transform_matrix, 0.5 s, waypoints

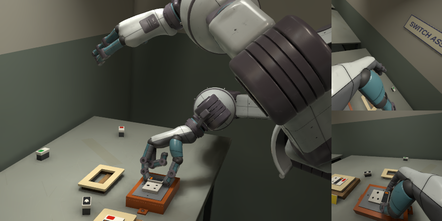R 511 267 903, -13 53 -84, 97 24 0, 23, tips 23 28 153, 22 87 155, 9 55 78. L 613 317 1264, 72 -43 -55, -34 -90 26, 119, tips 21 14 152, 30 -130 154, 6 -130 154. Base. Camera -47 1185 1420, 49 -82 -28, -85 -53 7
right matrix: -0.203 0.971 -0.129 0.511 0.815 0.240 0.527 0.267 0.543 0.002 -0.840 0.903; gripper: 0.023; thumb: 0.023 0.028 0.153; index: 0.022 0.087 0.155; middle: 0.009 0.055 0.078
left matrix: 0.606 -0.341 0.719 0.613 0.002 -0.903 -0.430 0.317 0.795 0.262 -0.546 1.264; gripper: 0.119; thumb: 0.021 0.014 0.152; index: 0.030 -0.130 0.154; middle: 0.006 -0.130 0.154
base: 0.000 0.000 0.000

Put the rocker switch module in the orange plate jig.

right matrix: -0.201 0.971 -0.128 0.511 0.817 0.239 0.525 0.267 0.540 0.001 -0.842 0.903; gripper: 0.030; thumb: 0.022 0.022 0.153; index: 0.021 0.093 0.155; middle: 0.009 0.055 0.080
left matrix: 0.606 -0.341 0.718 0.614 0.002 -0.903 -0.431 0.317 0.795 0.263 -0.547 1.264
